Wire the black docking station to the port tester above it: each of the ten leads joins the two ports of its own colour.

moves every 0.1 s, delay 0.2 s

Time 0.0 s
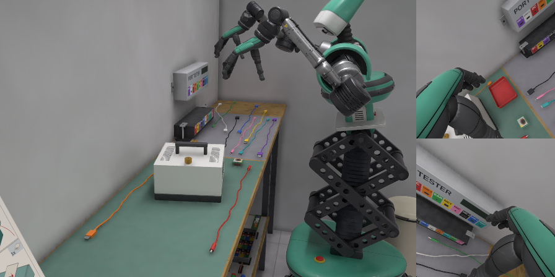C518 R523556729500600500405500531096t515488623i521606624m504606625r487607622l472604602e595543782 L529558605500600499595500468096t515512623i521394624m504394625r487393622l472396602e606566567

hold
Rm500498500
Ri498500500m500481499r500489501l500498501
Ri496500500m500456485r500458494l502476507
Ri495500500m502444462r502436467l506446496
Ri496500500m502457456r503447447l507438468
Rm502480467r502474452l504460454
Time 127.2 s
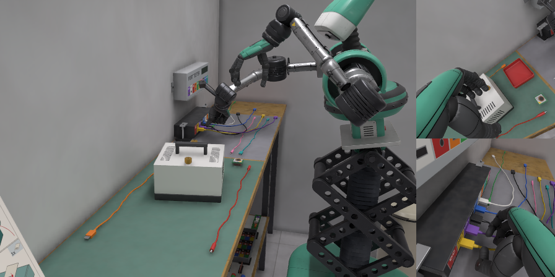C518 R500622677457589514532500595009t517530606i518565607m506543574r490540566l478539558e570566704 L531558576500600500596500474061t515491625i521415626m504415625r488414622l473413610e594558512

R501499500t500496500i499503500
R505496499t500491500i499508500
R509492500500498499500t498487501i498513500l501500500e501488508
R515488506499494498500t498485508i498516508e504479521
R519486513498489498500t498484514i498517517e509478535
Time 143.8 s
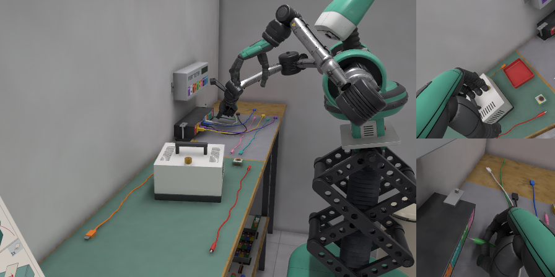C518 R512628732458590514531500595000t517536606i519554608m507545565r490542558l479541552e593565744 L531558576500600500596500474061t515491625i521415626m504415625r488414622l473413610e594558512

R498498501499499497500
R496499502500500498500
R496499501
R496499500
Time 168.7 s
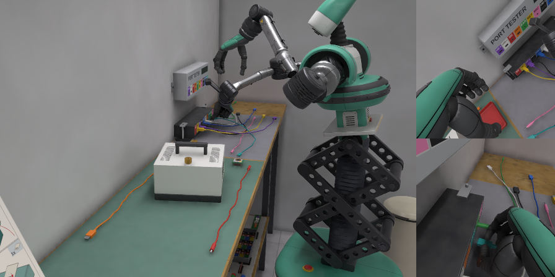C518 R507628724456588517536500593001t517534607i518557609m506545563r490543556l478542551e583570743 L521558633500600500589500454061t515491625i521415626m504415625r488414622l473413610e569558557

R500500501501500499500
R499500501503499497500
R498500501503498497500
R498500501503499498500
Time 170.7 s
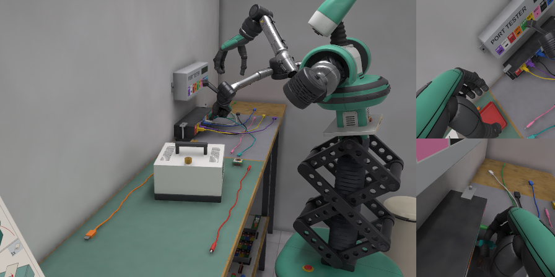C518 R505628725460589520535495594001t517535607i518557609m506545563r490543556l478542551e582570740 L521558633500600500589500454061t515491625i521415626m504415625r488414622l473413610e569558557

hold
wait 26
R504499500t502510495
R510499498t502509496i502491495
R516502493498500500500
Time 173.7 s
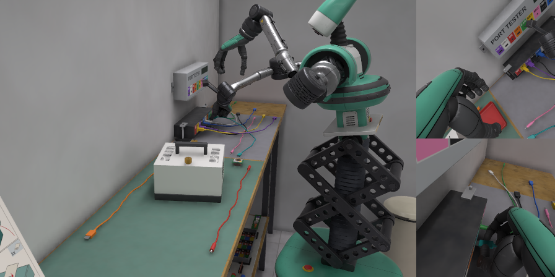C518 R505628725459589520535495594001t517535607i518557609m506545563r490543556l478542551e582570740 L521558633500600500589500454061t515491625i521415626m504415625r488414622l473413610e569558557

R519505490497500501500t501508496i502492495
R518509490497500502500
R514511492497500501500t500506497i500494496e502499506
R508512495t500504498i500496497m500500501l500500501e500497502
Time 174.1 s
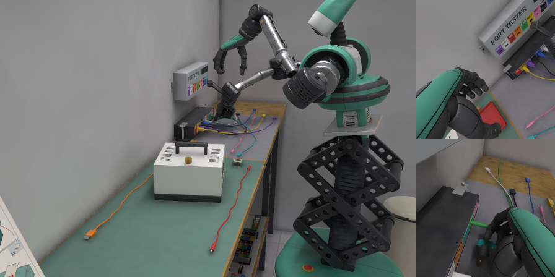C518 R512629722458589518535498594001t518535607i519557609m506545563r490543556l478542551e583571745 L521558633500600500589500454061t515491625i521415626m504415625r488414622l473413610e569558557

R504510498499500500500m500499502r500500502
R502510499i501496498l501499502
R501508500m500499502r500499502
R501505500m500500502l501499502
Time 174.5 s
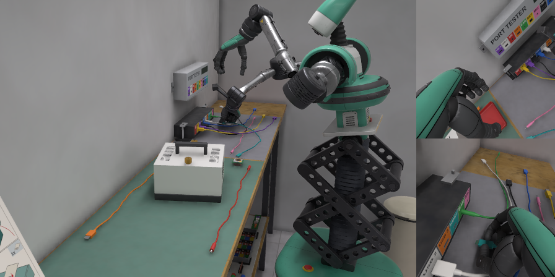C518 R515634720457589516535500594001t517534607i518557608m506545564r490543557l478542551e584571745 L520558633500600500589500454061t515491625i521415626m504415625r488414622l473413610e568558557

Rr500499501
Ri500495497
Rt501505498i501494497l500501500
Rt500505498m500500499r499501499l500501499
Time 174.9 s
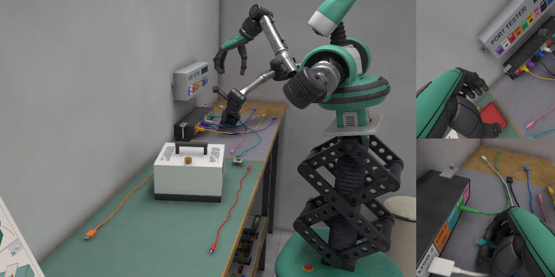C518 R515635720457589516535500594001t518535606i519557608m506544566r490542559l479540553e584572745 L521558633500600500589500454061t515491625i521415626m504415625r488414622l473413610e568558557

Rt500503498i500497498m500500501r500500501l500500501
R500500500t500500499i500502499m500499505r500498503
Rt500497500i499505499m500499505r500499504l501498504
Rm500500503
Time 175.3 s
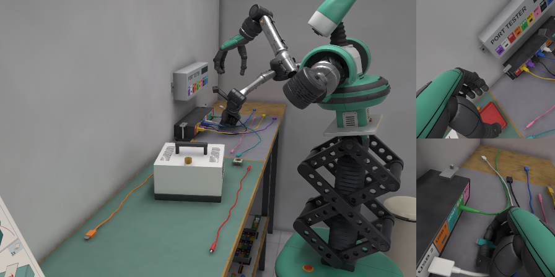C518 R515635720457589516535500594001t518534606i518558608m506544567r490541560l478541554e584572745 L521558633500600500589500454061t515491625i521415626m504415625r488414622l473413610e568558557

Rt500497501i500504500m500500502r500500502l500499503
Ri500501500m500500502r500500502
R503499499m500499503r500500502l500500502
R506499499500499500500m500500503r500500502
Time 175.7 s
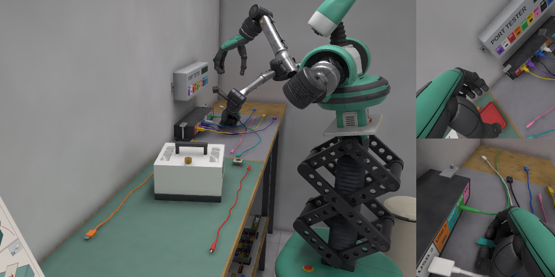C518 R515635720457589516535500594007t518531607i518563608m506543571r490541563l478539557e584572745 L521558633500600500589500454061t515491625i521415626m504415625r488414622l473413610e568558557

R509498498500498500500r500500502l501500502
R510498498500498500500
R509499497500498500500
R507499497t499500500
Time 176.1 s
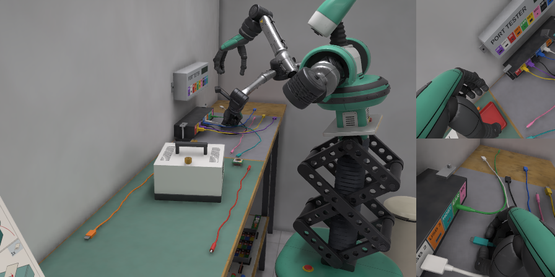C518 R518635719457589515533500594007t518531607i518562607m506543574r490541566l479539560e584571748 L521558633500600500589500454061t515491625i521415626m504415625r488414622l473413610e568558557

hold
hold
R501500500
Rt500501499
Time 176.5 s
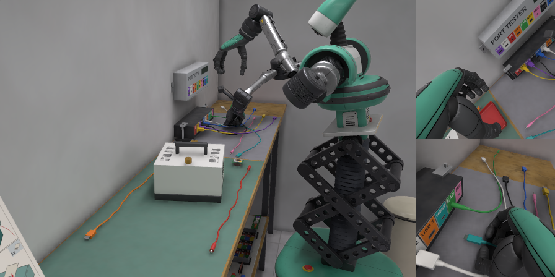C518 R520634718457589514532500595007t517531607i518562607m506543574r490541566l479539560e585571748 L521558633500600500589500454061t515491625i521415626m504415625r488414622l473413610e568558557

R501500500500499500500
R500501501500497500500t500503499i500498499l500500499
R500502501500496500500t500501500i500499500l500500499
R500503501500495500500t500502499i500498499
R500502501500495500500t501504498i501496498m500500497r500500497l500500498
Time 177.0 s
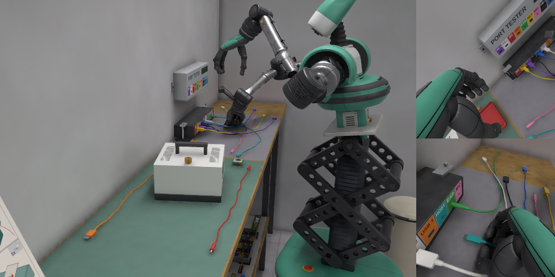C518 R520635719457589513529500596005t517533606i518562607m506543574r490541566l479539559e585571749 L521558633500600500589500454061t515491625i521415626m504415625r488414622l473413610e568558557

R501501501t501506497i501494497l501500497
R500501501500499500500t500498501i500501501m500500501r500500501l500500501
Rm500500502
R500500500l500500502
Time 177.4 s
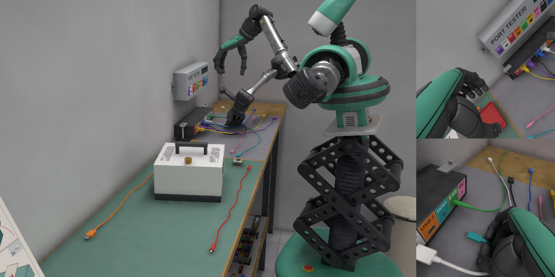C518 R520636719456589511524500597000t518537604i519557605m506543571r490541563l479539557e586571751 L521558633500600500589500454061t515491625i521415626m504415625r488414622l473413610e568558557

Rt500498502r500500502l500500501
Rr500500502
Rt500498501
Rt500501501i500498501
Rt499504500i500496500r499500500
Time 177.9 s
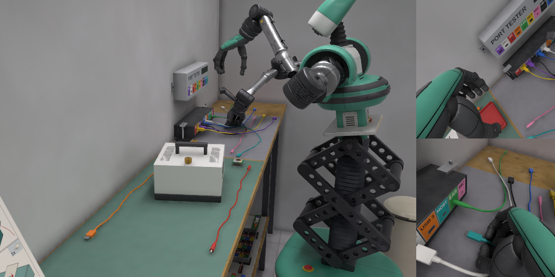C518 R520635719456589511524500597004t518533606i518561607m506543574r490540567l478539560e586571751 L521558633500600500589500454061t515491625i521415626m504415625r488414622l473413610e568558557

Ri500495500
Ri500495500r500500499
Rt500502500i501495500
Ri501495500
Rt500502500i500497500
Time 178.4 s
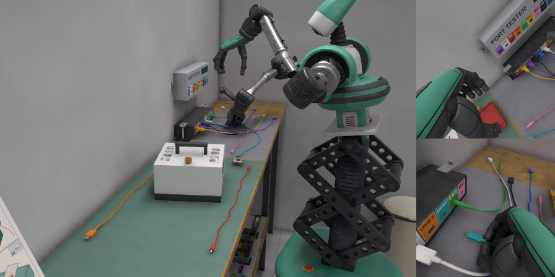C518 R520635719456589511524500597000t518537606i519556608m507543574r490540566l478539560e586571751 L521558633500600500589500454061t515491625i521415626m504415625r488414622l473413610e568558557

Rt500498500i500499500
Rt500502498i500496498l501500499
Rt500503498i501495497m500500498r500500498l501501498
Rt500504498i501495497m500500497r500500497l501500497
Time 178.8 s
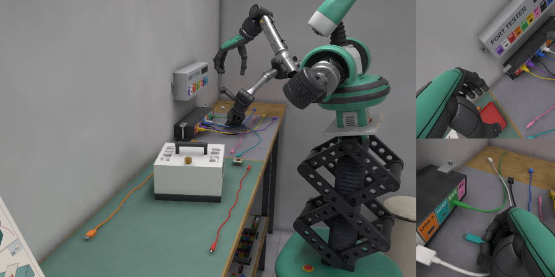C518 R520635719456589511524500597000t518537606i519554608m507543574r490540566l478539560e586571751 L521558633500600500589500454061t515491625i521415626m504415625r488414622l473413610e568558557

Ri501496498m500500497r500500497
Rm500500497r500500497l500500498
Rm500500497r500500497l500500498
Rt501504498i501495498m500500497l500501498
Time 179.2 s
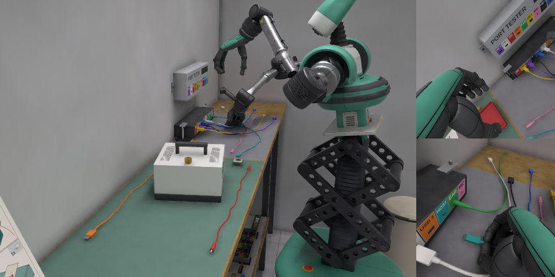C518 R520635719456589511524500597000t518537606i519553608m507543571r490540563l479539557e586571751 L521558633500600500589500454061t515491625i521415626m504415625r488414622l473413610e568558557

Rt501505498i501495497m500500497r500501497l500501498
R500500500i501494497m500500497l500501498
R499497500t500506497m500500497r500501497l500501498
R499492500t500504498i500495497l500501498
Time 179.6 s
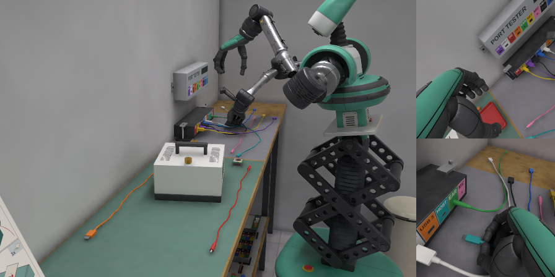C518 R520636719456589511524500597000t518537606i520553608m507543567r490540560l479540554e586571751 L521558633500600500589500454061t515491625i521415626m504415625r488414622l473413610e568558557

R498488501t500503499i500497498m500501499r500501499
R498487501m500501500
R496487502m500501501r499501501l500500501
R494489504m500500502
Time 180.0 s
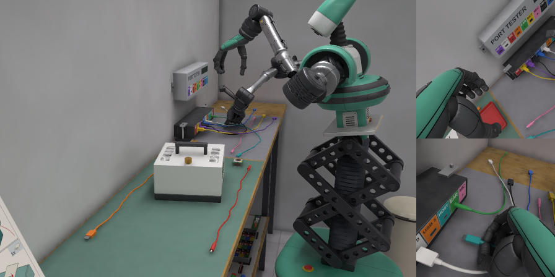C518 R519632719456589511524500597000t518537606i519553608m507544565r490541558l478541552e586569751 L521558633500600500589500454061t515491625i521415626m504415625r488414622l473413610e568558557

R492492506
R490495507
R490497506
R492498504
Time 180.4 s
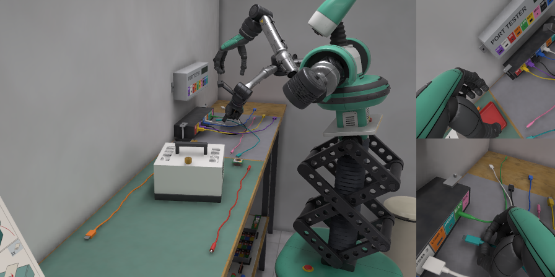C518 R517628721456589511524500597000t518537606i519553608m507544566r490542559l478541553e585567752 L521558633500600500589500454061t515491625i521415626m504415625r488414622l473413610e568558557

R496499503
hold
hold
R500500500
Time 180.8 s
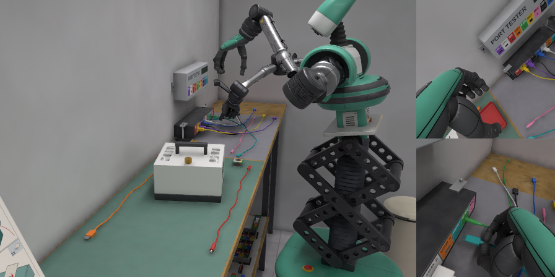C518 R514628723456589511524500597000t518537606i519553608m507544566r490542559l478541553e585566751 L521558633500600500589500454061t515491625i521415626m504415625r488414622l473413610e568558557

R500500500500501501500
R498500500501502502500
R497500501501503504500
R496501501501504505500
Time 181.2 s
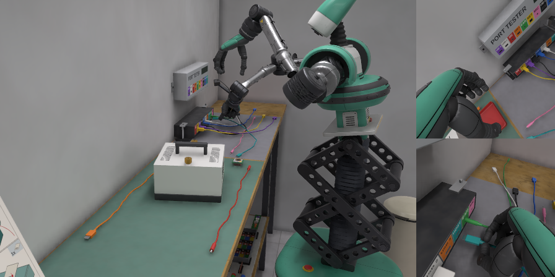C518 R514628723455589512525500597000t518537606i519553608m507544566r490542559l478541553e585567751 L521558633500600500589500454061t515491625i521415626m504415625r488414622l473413610e568558557

R497501501501504505500
R498500501
R499500501500501502500
hold
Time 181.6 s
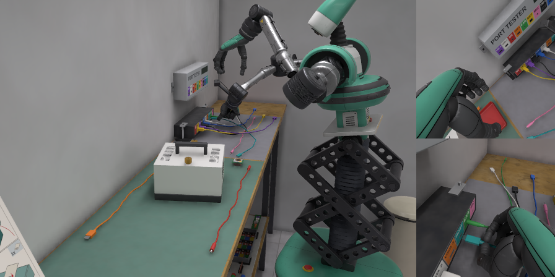C518 R512628723451586515530500595000t518537606i519553608m507544566r490542559l478541553e584568749 L521558633500600500589500454061t515491625i521415626m504415625r488414622l473413610e568558557

R500500500500500500500
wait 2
R500499500
R498499501
R497499501
hold
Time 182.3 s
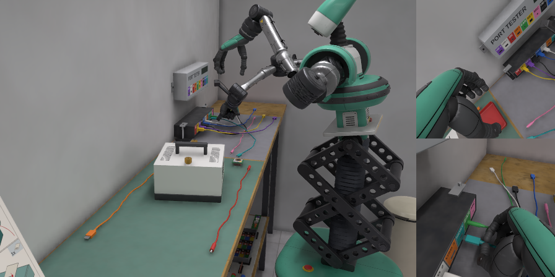C518 R512628724450585515530501595000t518537606i519553608m507544566r490542559l478541553e584568749 L521558633500600500589500454061t515491625i521415626m504415625r488414622l473413610e568558557

hold
R499500500t501504498i501496498
Rm500500499
Rt501505498i501495498m500501498r500501499l501500499
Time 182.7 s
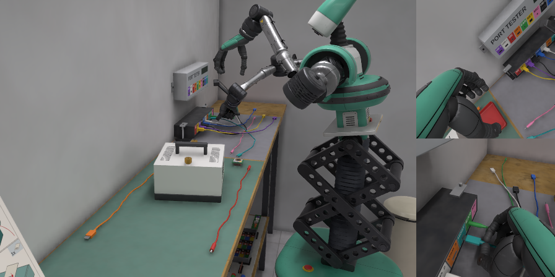C518 R511628724450585515530501595000t517537606i519553608m507544566r490542559l478541553e584568749 L521558633500600500589500454061t515491625i521415626m504415625r488414622l473413610e568558557

R499500501t501507496i501493496
R497500501500501499500t501508496m500500501r501500500l501499500
R496500501500502499500t501509496i501492495r500499501l500499501
R495499501500503500500i501491495m500499503r500499502l500499502
R494499502500504501500t502510495i502491494
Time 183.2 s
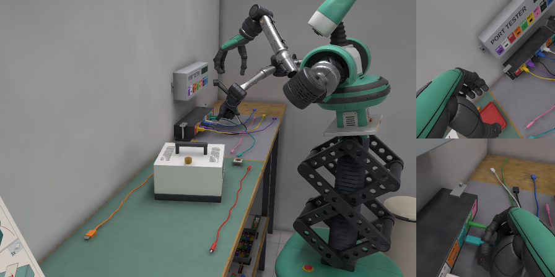C518 R511628724451586516531500595000t517537606i519553608m507544565r490542558l479541553e584568748 L521558633500600500589500454061t515491625i521415626m504415625r488414622l473413610e568558557

R492500503500504500500i502490494e498506492
R490500502500504500500t503511494i500489493e499508491
R491501503t504512494e499508493
R490500504500502501500i503488493e499506494
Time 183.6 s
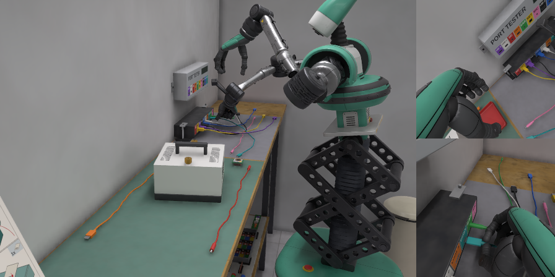C518 R510628724452586518536500593000t515537606i519553608m507544568r490541560l478540554e583570746 L521558633500600500589500454061t515491625i521415626m504415625r488414622l473413610e569558557

Rt504513493i502487492
hold
Rt504514492i503486491m500500499r500500499
hold
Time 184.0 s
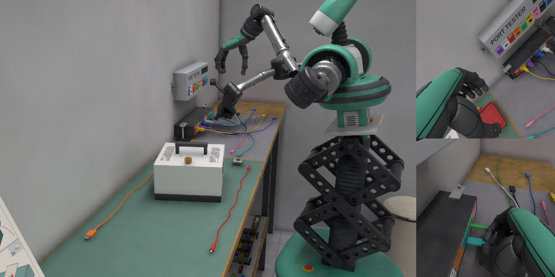C518 R509628724452586519538501592000t515538606i519553608m507544568r490541560l478540554e584571745 L521558633500600500589500454061t515491625i521415626m504415625r488414622l473413610e569558557

Rt504514492l500500499
R497500501t504509495i502491494m500500501r500500501l501500501
R501500500t503500499i500502498m500499503r500498503
Rt503493501i499510499m500498505r500497504l500500502
R501499500t502491501i498512500r500498504l501498503
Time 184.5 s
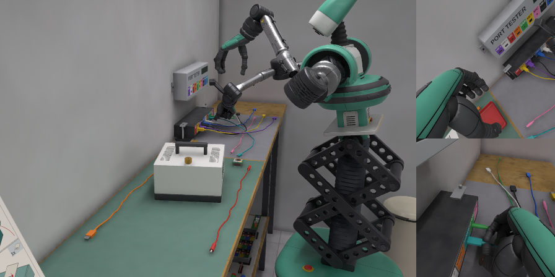C518 R509628724452585519538501592000t515538606i519553608m507544567r490541560l478540554e584571745 L521558633500600500589500454061t515491625i521415626m504415625r488414622l473413610e569558557

Rt501491501m500500502r500500502
R501499500t501494501i499508501m499501502r500501502l501499503
R501497500t500499500m499502503
R502493500500500499500t500501500i499505501r500501501e499492501
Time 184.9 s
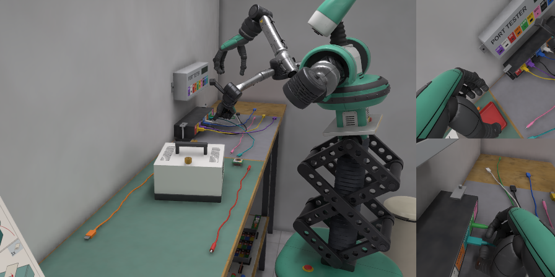C518 R509628724452585519538501592008t517529607i518563607m507542572r490539564l479538558e583571745 L520558633500600500589500454061t515491625i521415626m504415625r488414622l473413610e569558557

R504488500499500497500m500501501r500501501e498486502
R507486498499500495500i500498501e499486503
R507488498498500495500i501496500e499488502
R505491498499500496500e499490501
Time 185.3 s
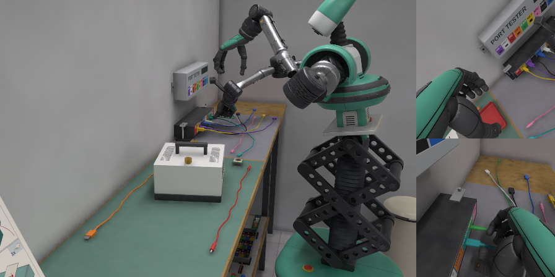C518 R510624724454587519538500592012t518529607i517568608m506544574r490540566l479539559e583567746 L521558633500600500589500454061t515491625i521415626m504415625r488414622l473413610e569558557

R503495499i500498499
hold
hold
hold
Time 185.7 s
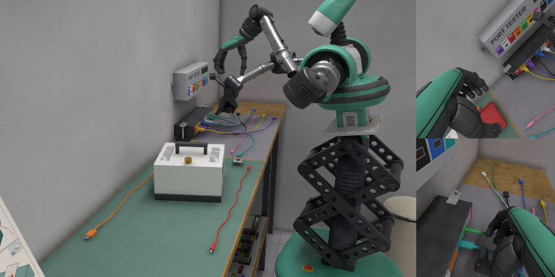C518 R512621723458589518538499592009t518530607i518564608m506544574r490540566l479539559e583564746 L521558633500600500589500454061t515491625i521415626m504415625r488414622l473413610e568558557

R505496499
R510492499499502500500e501490505
R518489501499506500500e501483506
R523489504500511500500e502480505
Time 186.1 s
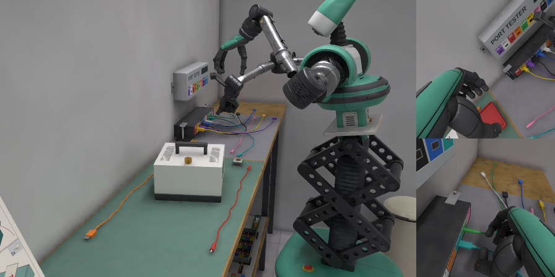C518 R514620723458589518539500592009t518530607i518564608m506544574r490540566l479539559e583563747 L520558633500600500589500454061t515491625i521415626m504415625r488414622l473413610e568558557

R524492508500515499500e501483503
R520495511500518499500e501487501
R517499513500519500500e500490500
R515499514500519500500e501494502
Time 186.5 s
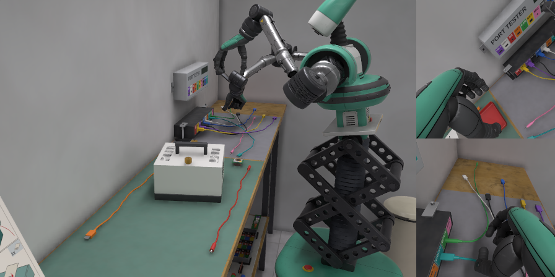C518 R524617726462589525556500583009t518530607i518564608m506544574r490540566l479539559e584556749 L521558633500600500589500454061t515491625i521415626m504415625r488414622l473413610e569558557

R516500513500519499500e501495502
R516499513500519500500e501493502
R515500513500519500500e502493503
R515501513500519500500e502494503
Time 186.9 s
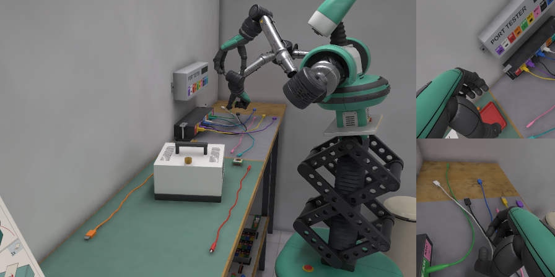C518 R530616732470589535576500565009t518530607i518564608m506544574r490540566l479539559e584552750 L521558633500600500589500454061t515491625i521415626m504415625r488414622l473413610e569558557

R515501513500519499500e502496504
R515501513500518500500e503496506
R515503513499518500500e504499509
R515502513500518500500e504495507
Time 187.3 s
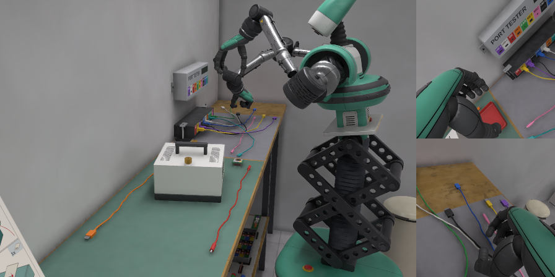C518 R537617737481589542591500542009t518530607i518564608m506544574r490540566l479539559e585551752 L521558633500600500589500454061t515491625i521415626m504415625r488414622l473413610e569558557

R515503514500519499500e504494506
R514503513500519500500e505493507
R515504513499518500500e506498511
R515504513500518500500e507502513
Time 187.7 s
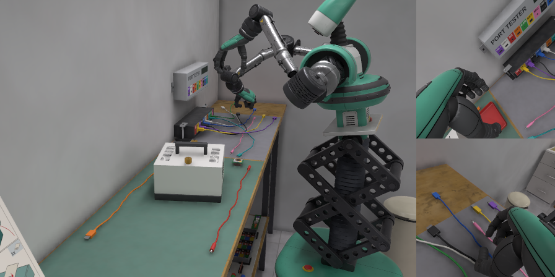C518 R544618743493589545599500516009t518530607i518564608m506544574r490540566l479539559e587548755 L521558633500600500589500454061t515491625i521415626m504415625r488414622l473413610e569558557

R515504513500518500500
R515506513500519500500
R512511513499518500500
R509516513500515500500e504506508
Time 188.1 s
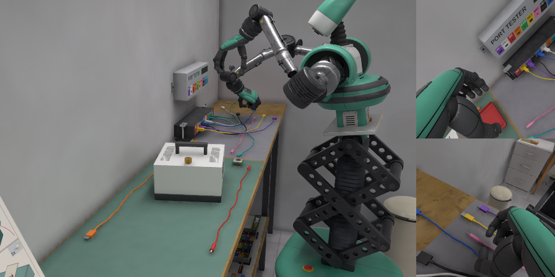C518 R551620748504589545599500490009t518530607i518564608m506544574r490540566l479539559e590550761 L521558633500600500589500454061t515491625i521415626m504415625r488414622l473413610e569558557

R503516509500509500500e499503500
R499513504500504500500e497502496
R498507501e497502496
hold
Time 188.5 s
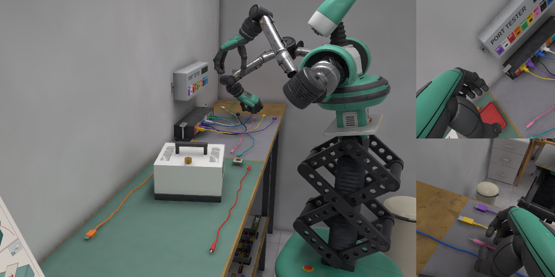C518 R553627752511589544597500475009t518530607i518564608m506544574r490540566l479539559e591552762 L520558633500600500589500454061t515491625i521415626m504415625r488414622l473413610e569558557

hold
hold
R504504500500500502500
R508509500501500504500
R510514501501500504500
